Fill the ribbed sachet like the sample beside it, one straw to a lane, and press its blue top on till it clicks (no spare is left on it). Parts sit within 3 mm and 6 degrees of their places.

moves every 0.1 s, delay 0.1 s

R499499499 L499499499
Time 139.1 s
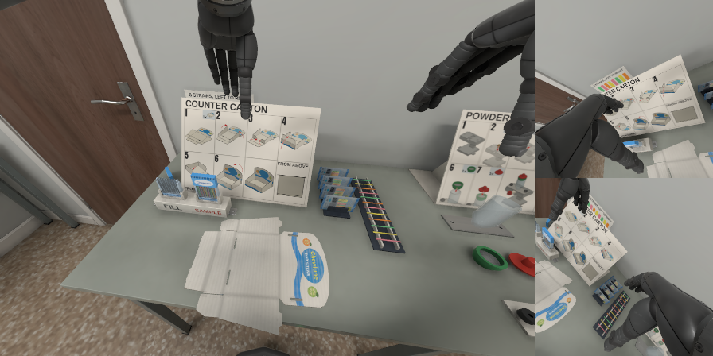C541 R555523299500600500483500599096t515488623i521606624m504606625r487607622l472604602e619511239 L486529330500600500517500401096t515512623i521394624m504394625r487393622l472396602e423506272

R499496498 L499496498
R499491497e500490493 L499490497e502502505
R499483496501500500500e499480488 L500482496501500500500e503500507
R499475496e499471486 L500475496e505495507
R499471496e498468487 L499471497e507490504
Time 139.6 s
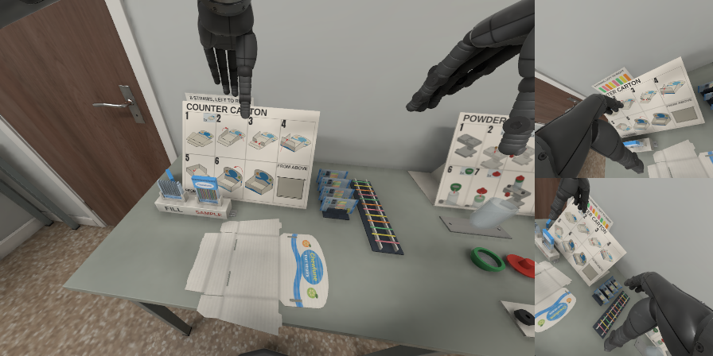C541 R554523300500600501483499599096t515488623i521606624m504606625r487607622l472604602e618510238 L486528331500600500517500401096t515512623i521394624m504394625r487393622l472396602e423509274

R499470498e497467489 L499470498e508487502
R499473500e497469490 L499473500e508486501
R499476500e499472492 L499476500e506486500
R499477500e499472493 L499477500e505485499
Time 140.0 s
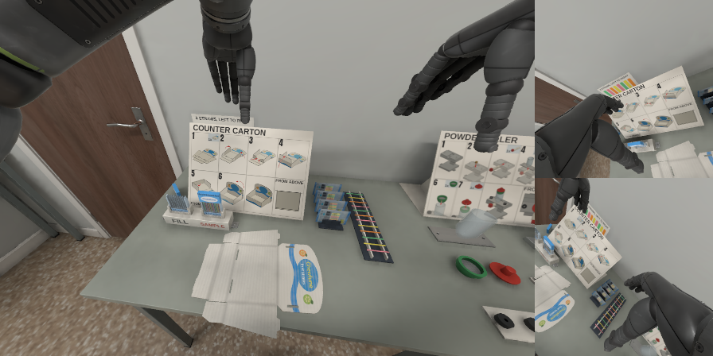C538 R553523305500600501483499599096t515488623i521606624m504606625r487607622l472604602e616508240 L485528336500600501517501401096t515512623i521394624m504394625r487393622l472396602e425514281

R499476500e499472493 L499477500e505484499
R499476500e499472494 L499477500e505484499
R499475500e499472494 L498476500e506485500
R499476500e499472495 L499477500e506485500
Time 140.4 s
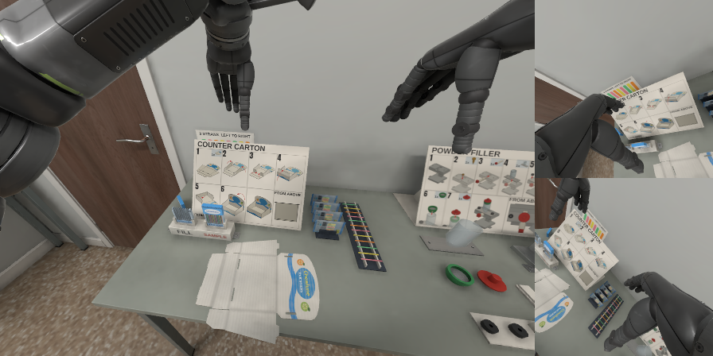C536 R552525311500600501483499599096t515488623i521606624m504606625r487607622l472604602e614509243 L484530342500600501517501401096t515512623i521394624m504394625r487393622l472396602e426520286

R498476500e498472495 L499477500e506485501
R498477501e499473496 L499478501e506486501
R498477501e499473496 L498477501e507487502
R499481501e500475497 L498482501e506490503
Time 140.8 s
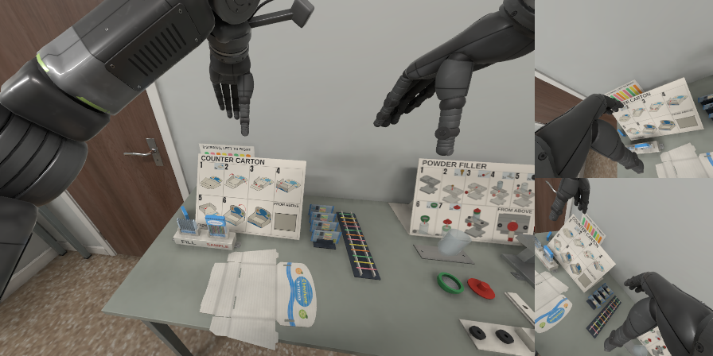C534 R551526316500600501483499599096t515488623i521606624m504606625r487607622l472604602e612508245 L483532347500600501517501402096t515512623i521394624m504394625r487393622l472396602e427525290

R499486500e501479497 L499487500e505495504
R499493500 L499494500e505502505
hold
L499500500499500500500
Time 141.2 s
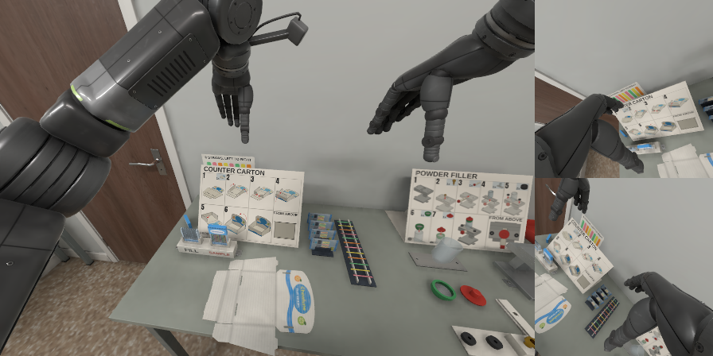C533 R551529319500600501483499599096t515488623i521606624m504606625r487607622l472604602e612508247 L483535350500600501517501402096t515512623i521394624m504394625r487393622l472396602e429531294

R499498499500500500500
hold
hold
R498498499 B500504495
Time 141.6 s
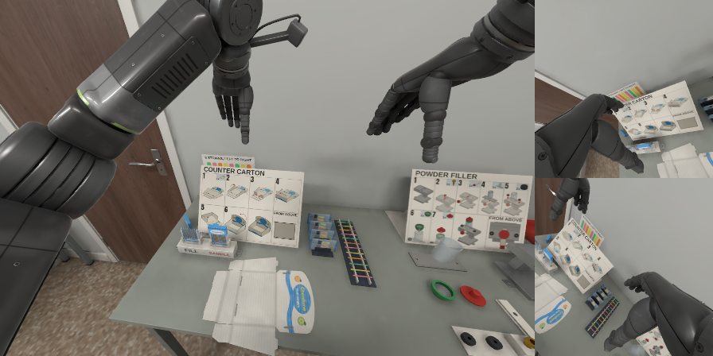C533 R551529319500600501483499599096t515488623i521606624m504606625r487607622l472604602e612508247 L483535350500600500517500402096t515512623i521394624m504394625r487393622l472396602e429531294

B499513481
B499527462
B500537447
R492497496500500499500 B500542442
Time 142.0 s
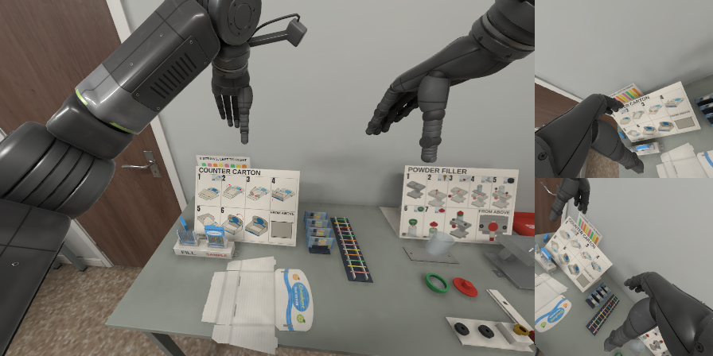C533 R550530318499600500483500599096t515488623i521606624m504606625r487607622l472604602e609507246 L482535350499600499517500402096t515512623i521394624m504394625r487393622l472396602e426531294

R495498498 B500539446
B499529460
B500514479
hold
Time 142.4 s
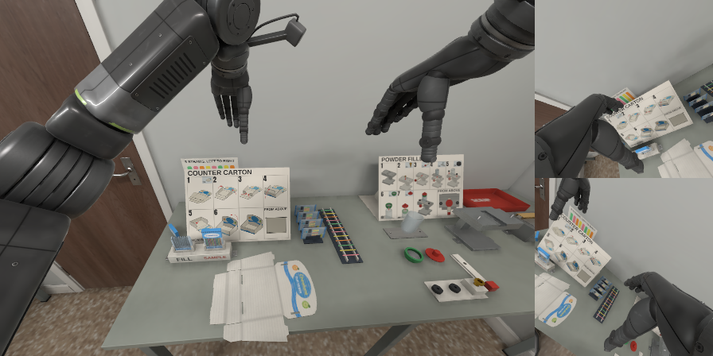C533 R551529319501600501483499599096t515488623i521606624m504606625r487607622l472604602e614508248 L483535350500600500517500402096t515512623i521394624m504394625r487393622l472396602e432531296

L508500503
hold
hold
hold
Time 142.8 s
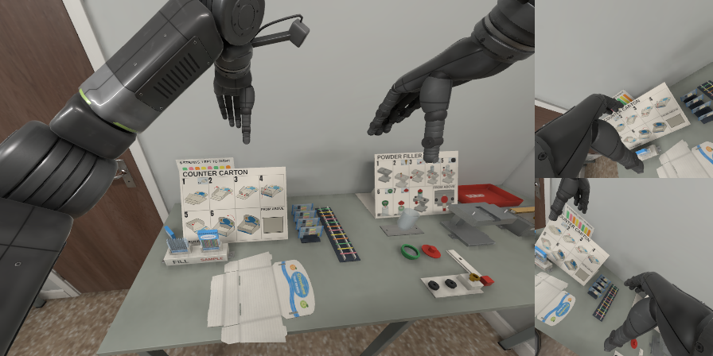C533 R551530319499600500483500599096t515488623i521606624m504606625r487607622l472604602e611508246 L483535350499600500517500402096t515512623i521394624m504394625r487393622l472396602e428531294

hold
hold
hold
hold
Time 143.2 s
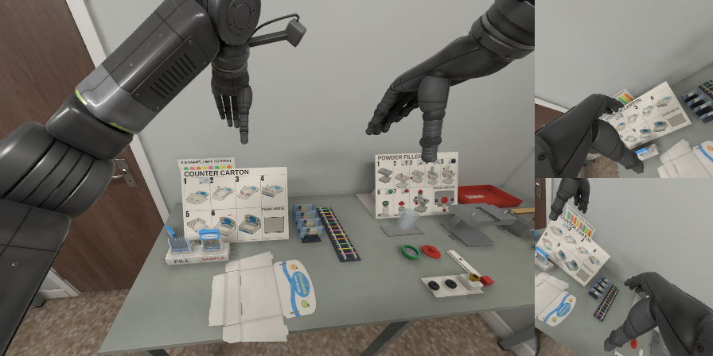C533 R551529319500600500483500599096t515488623i521606624m504606625r487607622l472604602e612508247 L482535350500600500517500402096t515512623i521394624m504394625r487393622l472396602e430531295

hold
hold
hold
R497500500500501501500
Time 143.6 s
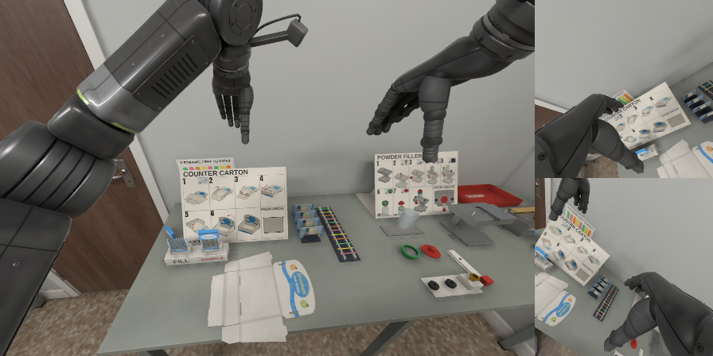C533 R551529319500600500483500599096t515488623i521606624m504606625r487607622l472604602e611508247 L483535350500600500517500402096t515512623i521394624m504394625r487393622l472396602e429531294

R497501502499502504500
R497503504499504509500
R495504506498506513500
R493505507497508517500
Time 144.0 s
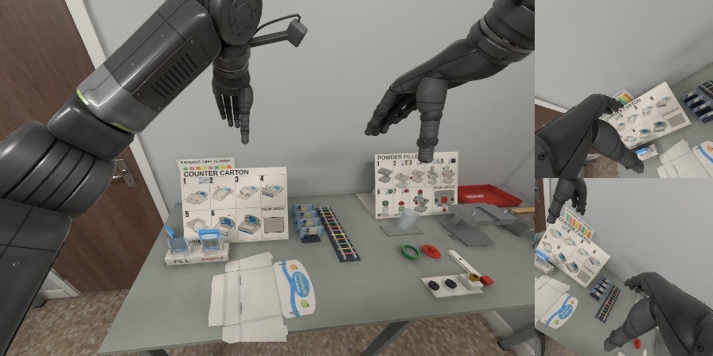C533 R550530320495600500485500599096t515488623i521606624m504606625r487607622l472604602e613509247 L483535350500600500517500402096t515512623i521394624m504394625r487393622l472396602e429531295

R490506509496509521500
R489506511495511525500
R488507514493513529500e512518504
R488506515491516533500
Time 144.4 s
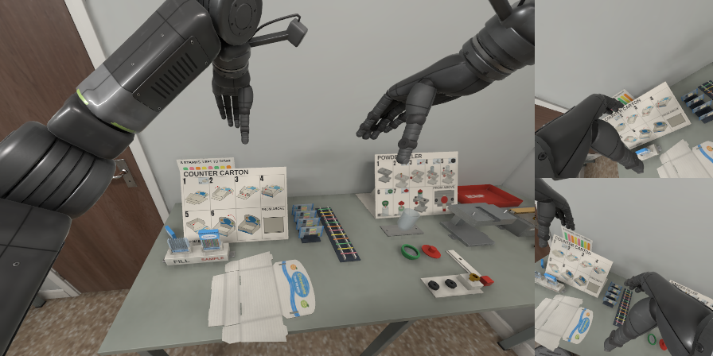C533 R546532323469595497497502600096t515488623i521606624m504606625r487607622l472604602e616514249 L482535350500600500517500402096t515512623i521394624m504394625r487393622l472396602e429531295

R488505517489517536500
R488503518486519540500
R491502520483520542500
R493502522480521545500
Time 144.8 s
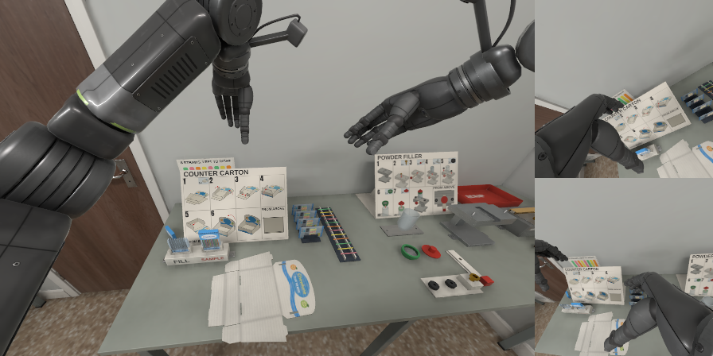C533 R540534330428570497514519597096t515488623i521606624m504606625r487607622l472604602e621522251 L482535350500600500517500402096t515512623i521394624m504394625r487393622l472396602e429531295

R496502524477521547500
R500502525474521550500
R505503527471520552500
R509506528469520553500
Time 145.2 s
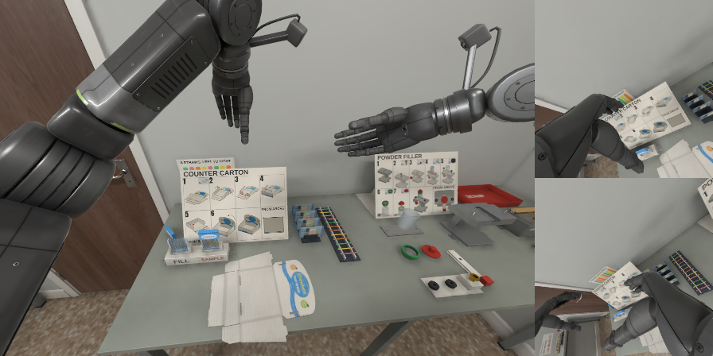C533 R538533338403523506517551584096t515488623i521606624m504606625r487607622l472604602e626535254 L482535350500600500517500402096t515512623i521394624m504394625r487393622l472396602e429531294

R513511529466519555500
R516516529464517556500
R519522529462515557500
R521529527462514557500
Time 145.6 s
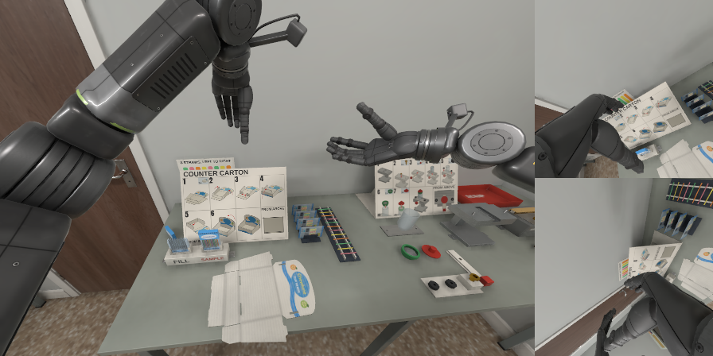C533 R544534352419456539478584549096t515488623i521606624m504606625r487607622l472604602e629550256 L482535350500600500517500402096t515512623i521394624m504394625r487393622l472396602e429531294

R521536525462513557500
R519541522462512557500
R516546519463510556500
R513550515465509556500e493544503
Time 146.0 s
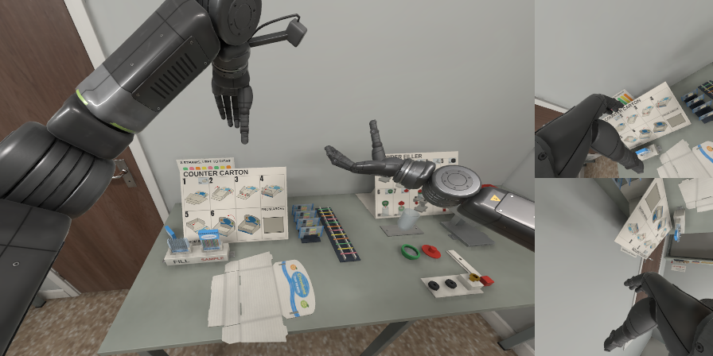C533 R554547363471442576424563519096t515488623i521606624m504606625r487607622l472604602e629566257 L482535350500600500517500402096t515512623i521394624m504394625r487393622l472396602e429531294

R509554511467509555500e492543501
R505554506469508553500e491537500
R501555503471507550500e490535499
R498554499473507548500e489533499
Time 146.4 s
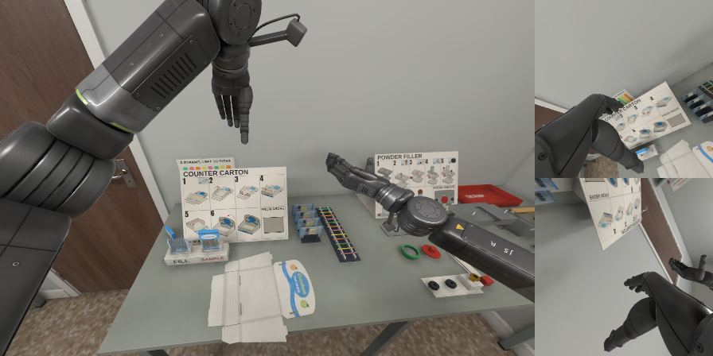C533 R560569369513477596401502514096t515488623i521606624m504606625r487607622l472604602e626582258 L482535350500600500517500402096t515512623i521394624m504394625r487393622l472396602e429531294

R495552496475508545500e489531498
R492548494477508542500e489528499
R490543492480508537500e489524499
R489539491482507534500e489522499
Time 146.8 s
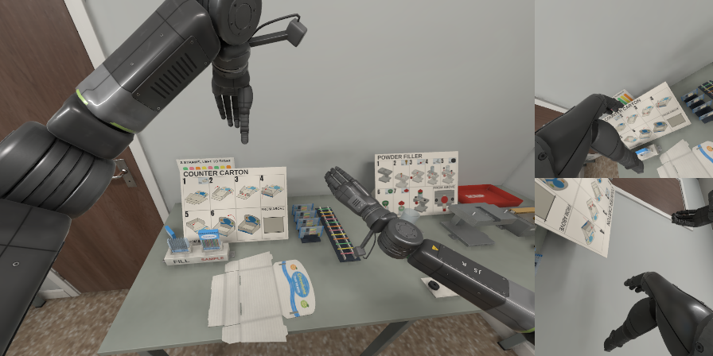C533 R560591368523522595418452531096t515488623i521606624m504606625r487607622l472604602e622594258 L482535350500600500517500402096t515512623i521394624m504394625r487393622l472396602e429531294

R489534491484507529500e490519498
R489529491487506525500e491516498
R490523491489506521500e492512499
R491519492491505517500e494510499
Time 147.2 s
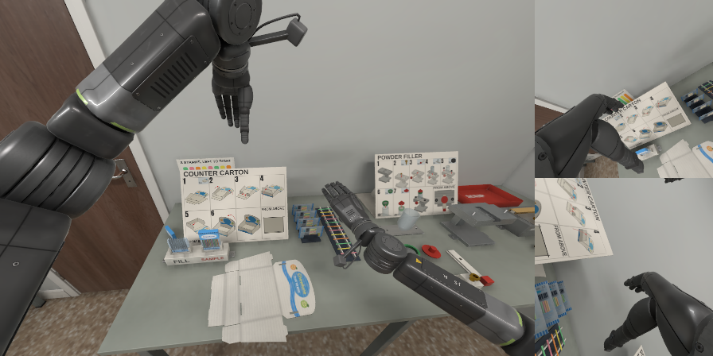C533 R556606365517550585446433550096t515488623i521606624m504606625r487607622l472604602e618602257 L482535350500600500517500402096t515512623i521394624m504394625r487393622l472396602e429531294

R494513494494503512500e496507499
R495507496496502508500
hold
R498499499
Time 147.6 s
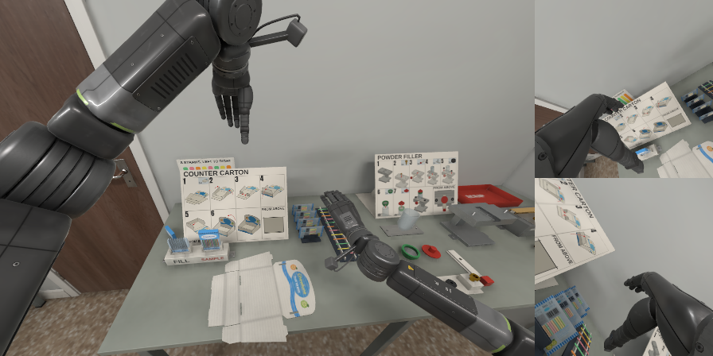C533 R553613363511560579462429559096t515488623i521606624m504606625r487607622l472604602e616605257 L482535350500600500517500402096t515512623i521394624m504394625r487393622l472396602e429531294

R499499499
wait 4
R499498498
R499497498
hold
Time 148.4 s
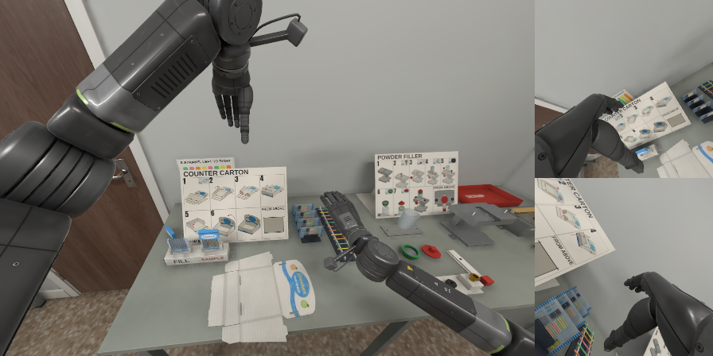C533 R553613362510561579462429559096t515488623i521606624m504606625r487607622l472604602e616605257 L482535350500600500517500402096t515512623i521394624m504394625r487393622l472396602e429531294

hold
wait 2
Ri499500500m500491500r500498500
Ri497500500m500470494r500475500l501490505
Ri495500500m501448474r501445484l504460505
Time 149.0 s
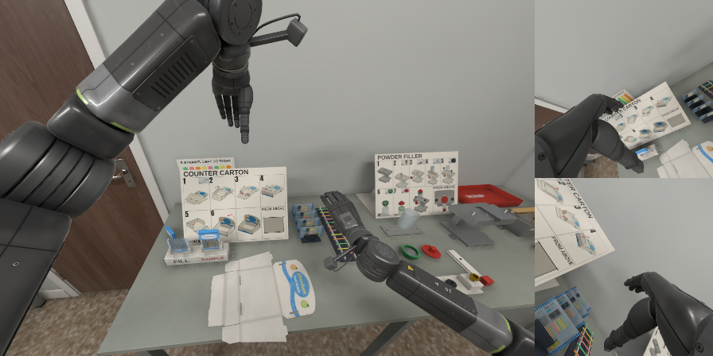C533 R553612362510561579462429559096t515488623i520606624m504600625r487604622l472604602e616605257 L482535350500600500517500402096t515512623i521394624m504394625r487393622l472396602e429531294

Ri495500500m502451454r502442458l507438483
Rm502472458r502464448l506450456
Rr501489464l503478457
Rr501499485l500499478
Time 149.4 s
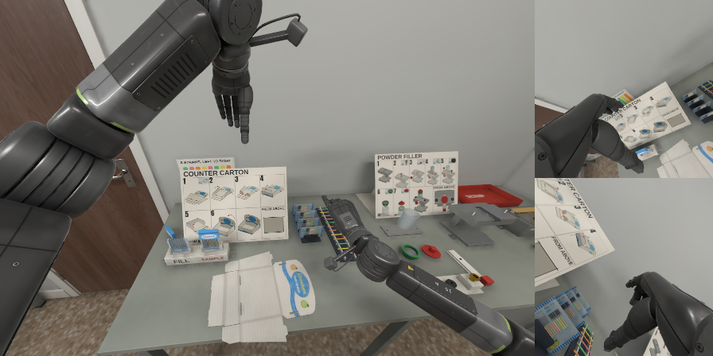C533 R553612362510561579462429559072t515488623i515605624m506544578r489540574l479538575e616605257 L482535350500600500517500402096t515512623i521394624m504394625r487393622l472396602e429531294

Rr500501496l500501494
Rr500500499l501500498
Rl501500498
hold
Rl500500498
hold
Rl500500499
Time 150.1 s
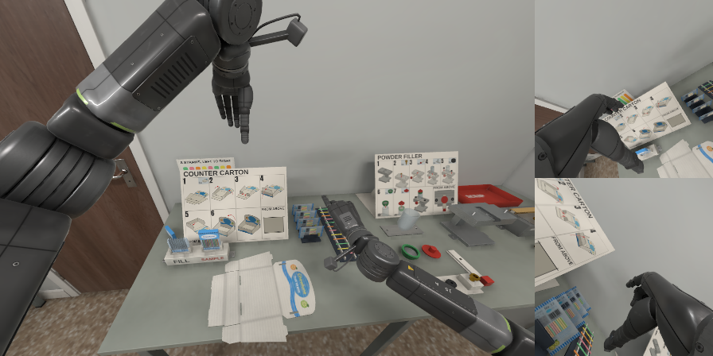C533 R553612362510561579462429559072t515488623i515605624m506543575r490540566l479539560e616605257 L482535350500600500517500402096t515512623i521394624m504394625r487393622l472396602e429531294

hold
R499499501499500501500t500505502i500489502 L496499499500500498500t500495501i500505501m500506500r500506500l500504502
R501498505496500503500t500511502i500483502 L489499499501500495500t500489501i500511501m500511500r500511500l500508504e486502499
R503498510493501505500t500511501i500485501 L479501498501499491500t500489501i500513501m500512500r500512500l500507504e471504496
R504497515490501506500t500512500i500489500 L470504498501499488500t500488500i500512500m500512500r500512500l500505502e458506492
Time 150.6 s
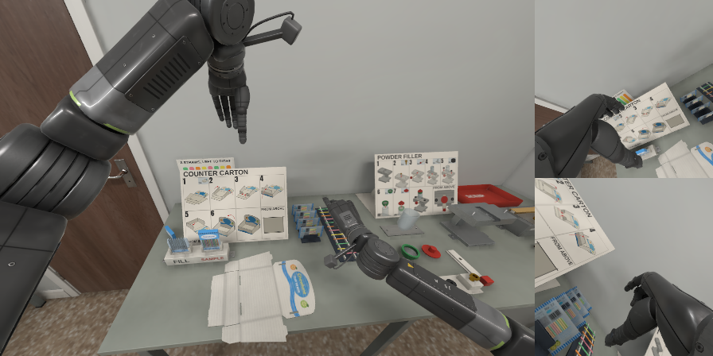C533 R553613364509563577464430562057t515496625i515591626m506543575r490540566l479539560e615605258 L480535350503600500517500402086t515504624i521404626m504402625r488402622l472401605e427532294

R505498519489502507500t500509500i500489500 L462510497501499485500t500488500i500511500m500512500r500512500l501506503e448514489
R506498523488502508500t500511500i500489500 L456515496502499483500t500488500i500511500m500512500r500512500l501508503e443526487
R507499524488502508500t500511500i500489500 L451521495502499482500t500488500i500511500m500512500r500512500l500512502
R509500526487502508500t500510500i500488500 L449527495502500482500t500489500i500511500m500512500r500512500l500514501
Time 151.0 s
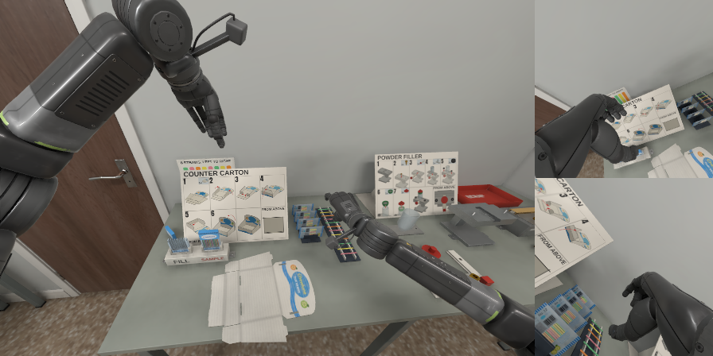C533 R556613371504574567472437572036t515509625i515578626m506543575r490540566l479539560e616600265 L467539349523597502519498402056t515489624i521418626m504418625r488417622l473410609e409537291

R509500527487502507500t500509500i500487500 L448530495501500482500t500490500i500511500m500511500r500511500l500511500
R509501528487502507500t500509500i501487500 L450534495501499483500t500492500i500506500m500505500r500505500l500510500
R509502528487502507500t500510500i501493500 L451535494501499484500t500498500i500503500m500503500r500503500l500504500
R509503528487503507500t500511500i501495500 L453537494501499485500t500497500i500501500l500504500
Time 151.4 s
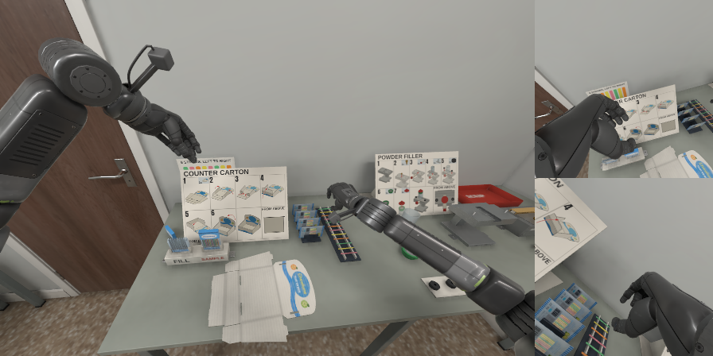C533 R559614381498585553480448583017t515521625i516562626m506543574r490540566l479539560e615596273 L449551348545589505519496402033t515478625i521430626m504429625r488429622l473426609e388555282

R509505528487503507500t500512500i500498500 L453537494501500485500t500495499i500504499m500503499
R509507528487503507500t500509498i501489497m500500499r500501499l500501499 L455539495501500485500t500498500i500501500m500501500l500501500
R509508528487503506500t500502499i500499499m500501500 L456540496501499485500
R509509527487504505500t500504499i500498499 L457542496501499485500
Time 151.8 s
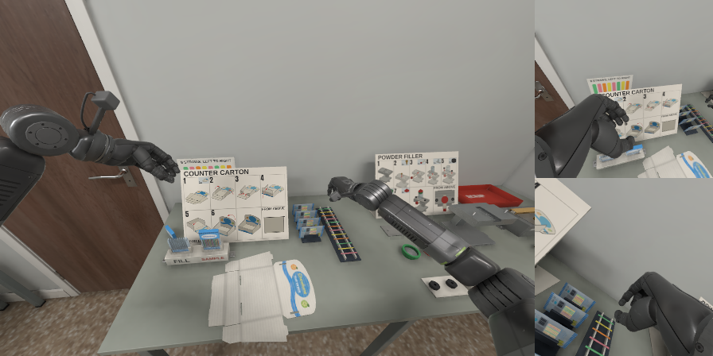C533 R563617392491592537488462592000t515534624i516554624m506543574r490540566l478539559e610594283 L433565346562579506518493402028t515475624i521432625m504431625r488430622l473428609e375572267

R509512526487504505500t500501501i499505502r500500501 L457543496501499486500i500499500
R509514525487504505500 L459543496501499486500
R508516524487503505500i500502500m500499500 L461544497501499485500
R507517522487503505500 L462545497501500485500
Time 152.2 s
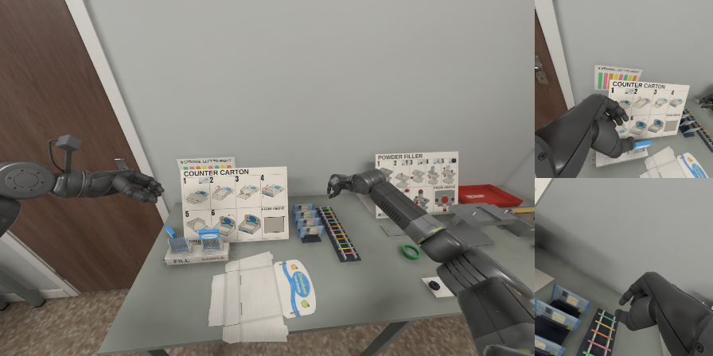C533 R567622401486597521495478598002t515535625i516559626m506544574r490540566l478540559e602593293 L417582345575565508518491402030t515476625i521431626m504431625r488430622l473428609e369583251

R507521520487504504500 L462548498501500484500
R506523518487504503500 L464548499501499484500
R505526514490503502500 L467550500501499483500
R504526510 L470550501502500482500
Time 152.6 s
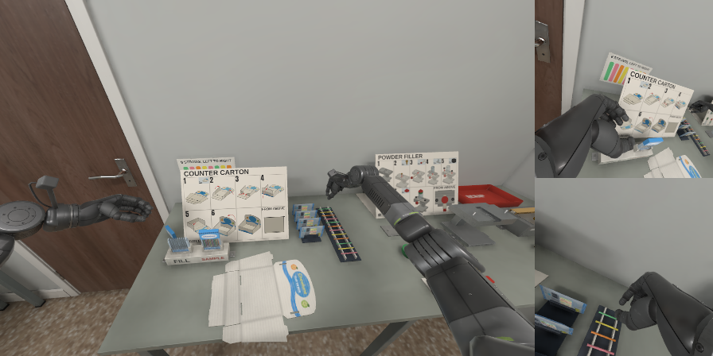C533 R569631409480598504500496600001t515535625i516558625m506543575r490540566l478540559e590590304 L403599345587548509516488402030t515476625i521431626m504431625r488430622l473428609e369593241

R504526506 L473551502502500481500
R503522503 L478550504501500481500
R502517501 L486545506501499484500
R502512500500500500500 L493539507501500490500
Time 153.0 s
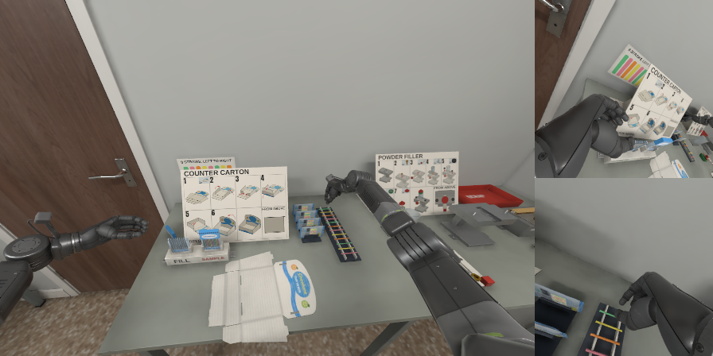C533 R570640411480598502500498600001t515535625i516558625m506543575r490540566l478540559e582589308 L394618347597524509513486402030t515476625i521431626m504431625r488430622l473428609e376604244

R502506500 L499529507500500496500
R501502499 L503518506500500499500
L504510504
R500500499 L503504502
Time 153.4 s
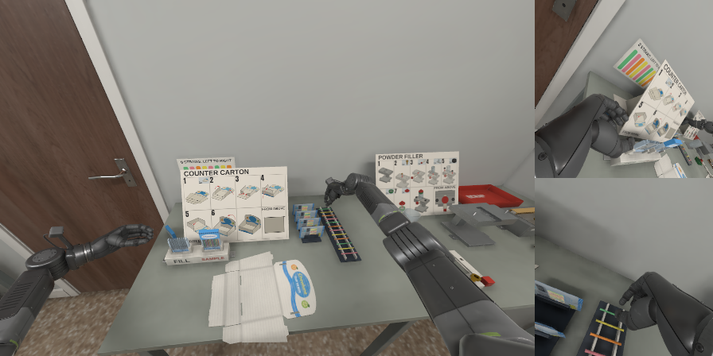C533 R570643411480598502500498600001t515535625i516558625m506543575r490540566l478540559e580590308 L393628349598518510512486402030t515476625i521431626m504431625r488430622l473428609e382608251

L501501500
hold
hold
L500499499
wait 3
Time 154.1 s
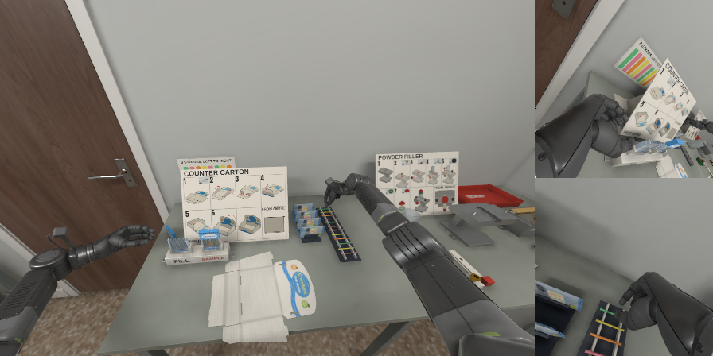C533 R570644411480598502500498600001t515535625i516558625m506543575r490540566l478540559e579590309 L393630350598518510513486402030t515476625i521431626m504431625r488430622l473428609e383609252

hold
R501499498 L501497498
hold
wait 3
R504508496
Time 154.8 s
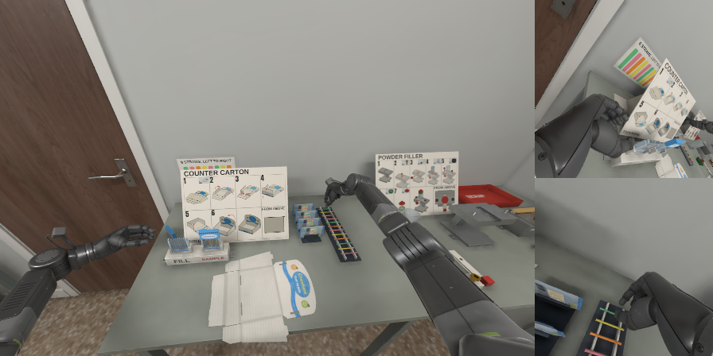C533 R570644411480598502500498600001t515535625i516558625m506543575r490540566l478540559e580590308 L394629350598518510513486402030t515476625i521431626m504431625r488430622l473428609e383609251

R507515493
R507518493
R503512496
R500508499
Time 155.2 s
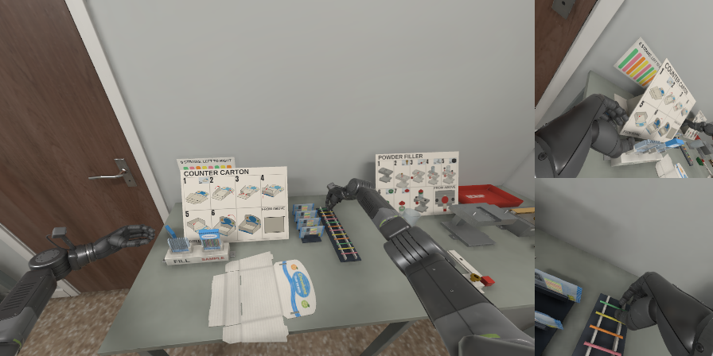C533 R572649410480598502500498600001t515535625i516558625m506543575r490540566l478540559e580592307 L394629350598518510513486402030t515476625i521431626m504431625r488430622l473428609e383609251

R500505499
R500502499
hold
hold
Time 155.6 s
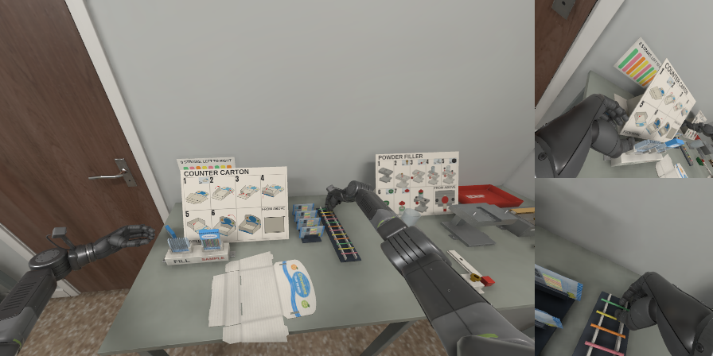C533 R572651410480598502500498600001t515535625i516558625m506543575r490540566l478540559e579592308 L394629350598518510513486402030t515476625i521431626m504431625r488430622l473428609e383609251

Rt500506500i500497501
R500499499
Rt500506500i501495500
Rt500502499i501495499
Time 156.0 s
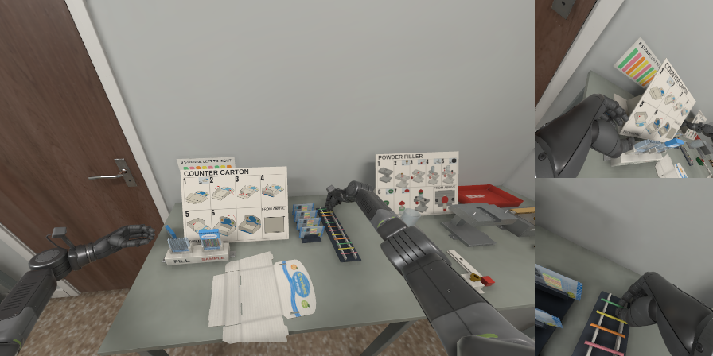C533 R572651410480598502500498600000t515539625i516556626m506543574r490540566l478540559e579593308 L394629350598518510513486402030t515476625i521431626m504431625r488430622l473428609e383609251

R500495499t500505498i501494498m500500498r500500498l501500499
R500489498m500500497r500500497l501500498
R499480498501499500500t500506498m500500497r500500497l500500497
R498472496503497500500m500500497r500500497e520497492
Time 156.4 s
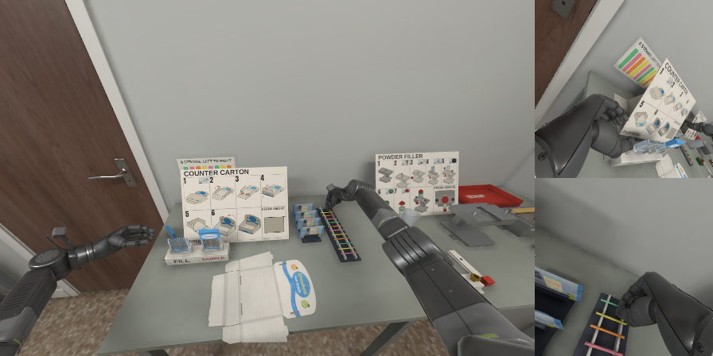C533 R572649409480598502500498600000t515540624i517554626m506543572r490540564l479540558e580592307 L394629350598518510513486402030t515476625i521431626m504431625r488430622l473428609e383609251

R494463494507494500500m500500497l500500498e527499485
R489456489511492499500
R482452485515490498500t501505499i501495499r500501498
R475454481516488496500
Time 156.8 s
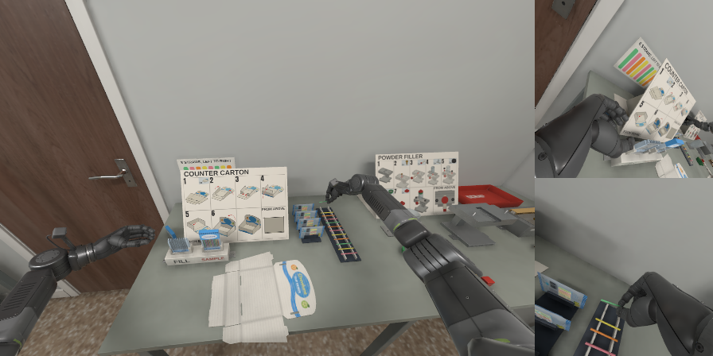C533 R569635408481598510492488599000t515540624i517555626m506543569r490540562l478540555e589593302 L394629350598518510513486402030t515476625i521431626m504431625r488430622l473428609e383609251

R468458478516488495500
R462461476516488493500
R457466474516489493500
R454470473516489492500
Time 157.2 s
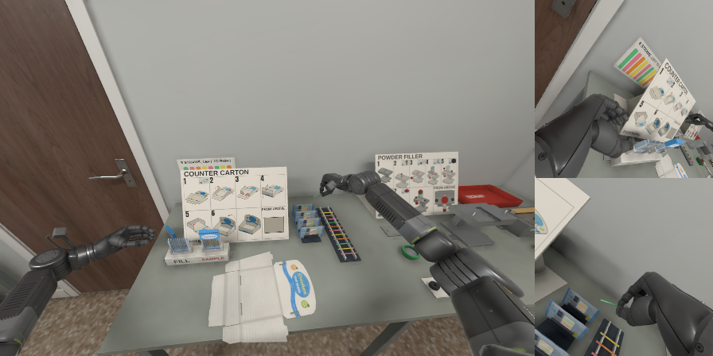C533 R557620400486595529476468592000t515540625i517555626m506543569r490541560l478540555e599594294 L394629350598518510513486402030t515476625i521431626m504431625r488430622l473428609e383609252

R451475472515490492500
R450477472514490491500
R448481472513490491500
R448484473512490491500
